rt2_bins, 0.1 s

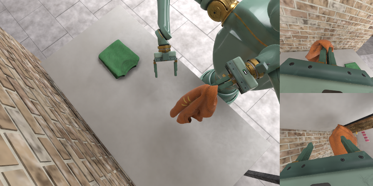R 401 -235 1029, 54 68 -50, -78 62 -1, 92. L 436 -7 1354, 91 -33 -27, -34 -94 0, 5. Base. Camera 729 3 1979, -16 -26 -95, -74 67 -6

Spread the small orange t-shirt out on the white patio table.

0 126 132 126 129 127 126 42 128 128 128 128 128 128 255 128 128 128
